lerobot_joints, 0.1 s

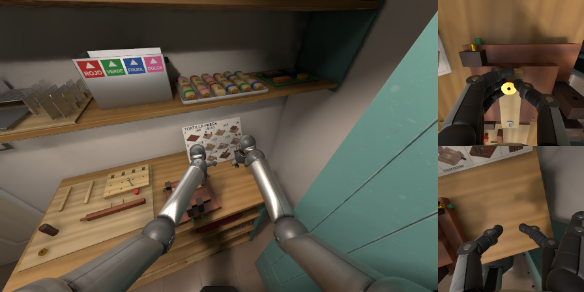R joints 34 -2 -14 75 -9 -91 103, 701 -133 173, 30 -4 -95, 14 -99 8, 27, tips 0 -23 145, 23 101 130, 0 22 147, -23 101 131. L joints 34 -7 -19 64 28 -98 9, 637 99 108, 2 0 -100, -95 -30 -2, 14, tips 0 13 144, 23 -4 142, 0 -19 147, -23 -17 147. Torso joints 936. Base. Head 0 41. Camera 142 -1 811, 75 0 -66, 0 -100 0
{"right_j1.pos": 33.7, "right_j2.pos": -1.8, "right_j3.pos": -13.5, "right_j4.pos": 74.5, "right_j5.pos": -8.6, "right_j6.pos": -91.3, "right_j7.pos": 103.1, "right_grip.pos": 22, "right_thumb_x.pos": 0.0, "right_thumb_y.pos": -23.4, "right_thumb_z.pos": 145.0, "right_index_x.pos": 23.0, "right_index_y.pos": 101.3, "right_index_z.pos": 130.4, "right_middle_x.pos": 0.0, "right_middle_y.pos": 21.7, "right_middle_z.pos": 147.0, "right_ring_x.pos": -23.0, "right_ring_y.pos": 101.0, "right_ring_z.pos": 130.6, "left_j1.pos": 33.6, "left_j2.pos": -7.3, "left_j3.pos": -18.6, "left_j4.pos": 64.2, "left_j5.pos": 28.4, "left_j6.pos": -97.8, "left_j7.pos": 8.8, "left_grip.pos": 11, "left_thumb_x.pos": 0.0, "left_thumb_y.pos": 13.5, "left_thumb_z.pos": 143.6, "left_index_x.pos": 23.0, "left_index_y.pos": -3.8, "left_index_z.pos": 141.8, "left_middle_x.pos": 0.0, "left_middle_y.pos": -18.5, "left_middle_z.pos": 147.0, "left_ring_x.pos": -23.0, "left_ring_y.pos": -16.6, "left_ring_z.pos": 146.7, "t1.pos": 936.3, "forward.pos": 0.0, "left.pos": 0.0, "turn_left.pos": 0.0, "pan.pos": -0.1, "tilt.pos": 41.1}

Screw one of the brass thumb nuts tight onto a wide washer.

{"right_j1.pos": 33.8, "right_j2.pos": -1.8, "right_j3.pos": -13.6, "right_j4.pos": 74.5, "right_j5.pos": -8.6, "right_j6.pos": -91.2, "right_j7.pos": 103.1, "right_grip.pos": 22, "right_thumb_x.pos": 0.0, "right_thumb_y.pos": -23.6, "right_thumb_z.pos": 144.9, "right_index_x.pos": 23.0, "right_index_y.pos": 103.1, "right_index_z.pos": 128.6, "right_middle_x.pos": 0.0, "right_middle_y.pos": 21.8, "right_middle_z.pos": 146.9, "right_ring_x.pos": -23.0, "right_ring_y.pos": 103.5, "right_ring_z.pos": 128.2, "left_j1.pos": 32.5, "left_j2.pos": -6.9, "left_j3.pos": -17.1, "left_j4.pos": 65.9, "left_j5.pos": 21.1, "left_j6.pos": -98.1, "left_j7.pos": -0.4, "left_grip.pos": 0, "left_thumb_x.pos": 0.0, "left_thumb_y.pos": -16.9, "left_thumb_z.pos": 124.5, "left_index_x.pos": 23.0, "left_index_y.pos": 3.4, "left_index_z.pos": 138.3, "left_middle_x.pos": 0.0, "left_middle_y.pos": 5.9, "left_middle_z.pos": 137.1, "left_ring_x.pos": -23.0, "left_ring_y.pos": 5.2, "left_ring_z.pos": 137.8, "t1.pos": 936.3, "forward.pos": -0.2, "left.pos": -0.1, "turn_left.pos": 0.0, "pan.pos": -0.1, "tilt.pos": 41.1}
